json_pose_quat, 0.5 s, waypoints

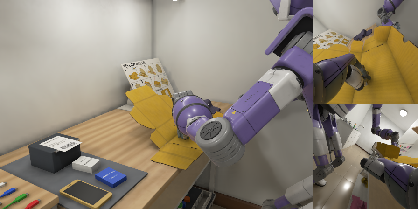R 300 -276 698, 1 31 -95, 3 95 31, 45, tips 52 88 74, 27 143 97, 5 153 102, -18 145 97. L 452 51 796, 3 -6 -100, -39 92 -7, 0, tips 13 -42 121, 22 -47 125, 3 -49 124, -13 -51 121. Base. Camera 84 930 1214, 48 -83 -28, -86 -50 0
{"right": {"position": [0.300, -0.276, 0.698], "rotation": [0.003, 0.018, 0.987, 0.158], "gripper": 0.045, "thumb": [0.052, 0.088, 0.074], "index": [0.027, 0.143, 0.097], "middle": [0.005, 0.153, 0.102], "ring": [-0.018, 0.145, 0.097]}, "left": {"position": [0.452, 0.051, 0.796], "rotation": [0.010, -0.199, 0.979, -0.034], "gripper": 0.000, "thumb": [0.013, -0.042, 0.121], "index": [0.022, -0.047, 0.125], "middle": [0.003, -0.049, 0.124], "ring": [-0.013, -0.051, 0.121]}, "base": [0.000, 0.000, 0.000]}

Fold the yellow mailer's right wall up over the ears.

{"right": {"position": [0.334, -0.268, 0.718], "rotation": [0.002, 0.017, 0.989, 0.145], "thumb": [0.054, 0.088, 0.074], "middle": [0.004, 0.154, 0.101]}, "left": {"position": [0.450, 0.053, 0.784], "rotation": [0.004, -0.201, 0.979, -0.027], "thumb": [0.014, -0.041, 0.121], "index": [0.023, -0.052, 0.126], "middle": [0.004, -0.049, 0.124]}}
